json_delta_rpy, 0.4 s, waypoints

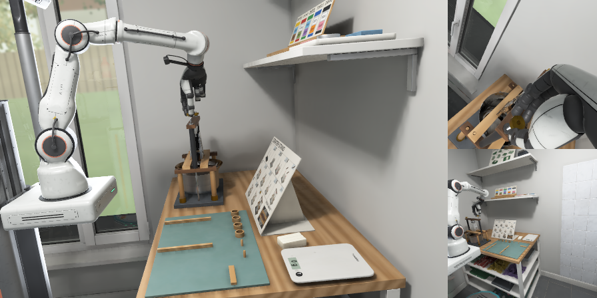R 502 267 417, -2 0 -100, -22 98 0, 20, tips 22 43 177, 34 84 178, 9 84 178, -14 61 79, -31 59 72. Base. Camera 589 -1141 554, 3 98 -21, 100 -5 -8

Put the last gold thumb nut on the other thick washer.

{"arm": {"position": {"x": 0.0, "y": -0.7, "z": -8.7}, "grip": 0.04, "thumb": {"thumb_x": 2.3, "thumb_y": 17.2, "thumb_z": -4.2}, "index": {"index_x": -1.7, "index_y": -9.0, "index_z": -3.0}, "middle": {"middle_x": -0.7, "middle_y": -7.2, "middle_z": -3.2}, "ring": {"ring_x": -0.2, "ring_y": 0.4, "ring_z": -0.4}, "little": {"little_x": 0.7, "little_y": 0.0, "little_z": 0.0}}, "base": {"forward": -0.1, "left": 0.0, "turn_left": 0.0}}
